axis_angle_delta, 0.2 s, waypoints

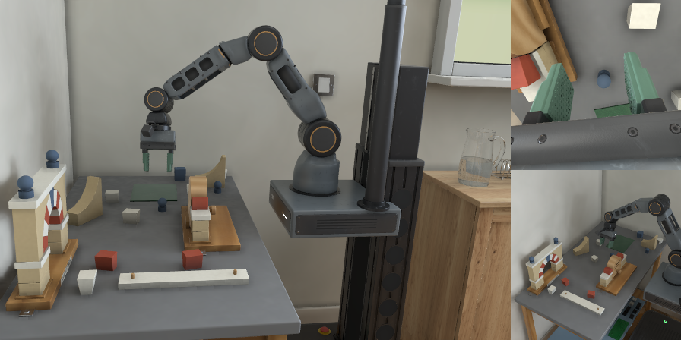R 531 13 156, 2 27 -96, 100 -9 -1, 54. Base. Camera 504 1375 510, -18 -95 -25, -98 17 5

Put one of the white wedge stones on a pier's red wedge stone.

position: 6.7 0.9 -6.9; rotation: -0.61 0.03 -0.79 8.8
base: 0.0 0.0 0.0
